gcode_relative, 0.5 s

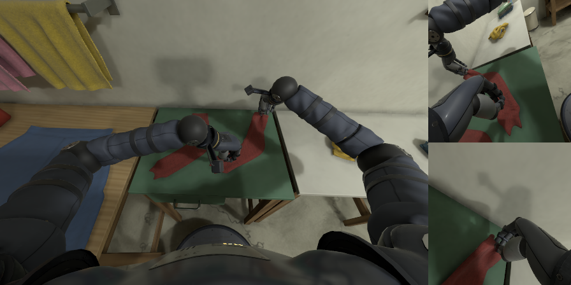R 615 -247 875, 0 0 -100, 98 -20 0, 0, tips 16 45 121, 20 59 125, 4 55 124, -12 53 122, -28 56 110. L 385 -70 875, 0 0 -100, -37 93 0, 0, tips 16 -47 120, 21 -56 124, 4 -55 123, -12 -54 122, -28 -56 110. Base. Head -3 54. Camera 123 -5 1343, 59 -4 -81, -6 -100 0

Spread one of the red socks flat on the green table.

T1 M100 (index) 0.3 -1.3 -0.5
T1 M100 (middle) 0.0 -1.7 -0.7
T1 M100 (little) 0.8 -2.2 0.0
T2 G91 G1 X0.0 Y0.0 Z0.0 A0.0 B0.0 C0.0 S0.3
T2 M100 (thumb) -1.5 10.0 6.0
T2 M100 (index) 0.4 -2.1 2.2
T2 M100 (middle) -0.1 3.5 1.9
T2 M100 (ring) 0.0 2.9 0.0
T2 M100 (little) -0.2 4.3 0.0
